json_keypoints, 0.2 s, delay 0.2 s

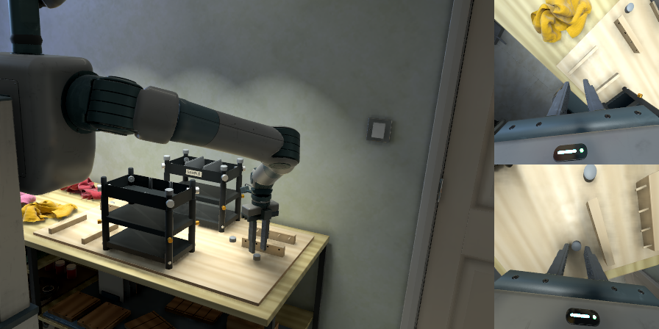R 654 -337 836, 0 1 -100, 87 -49 -1, 38. L 466 419 1015, 0 0 -100, 82 -57 0, 34. Base. Camera -626 -879 1511, 87 41 -26, 44 -90 5
{"right": {"points": [654.4, -337.7, 956.1, 628.5, -322.5, 836.4, 679.2, -351.3, 836.0]}, "left": {"points": [466.2, 419.3, 1134.8, 488.6, 403.7, 1014.8, 444.3, 434.5, 1014.7]}, "base": [0.0, 0.0, 0.000]}

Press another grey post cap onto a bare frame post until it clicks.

{"right": {"points": [655.0, -336.5, 955.3, 629.8, -321.4, 835.4, 680.5, -350.2, 835.3]}, "left": {"points": [466.3, 419.5, 1134.6, 488.7, 403.9, 1014.7, 444.4, 434.7, 1014.5]}}
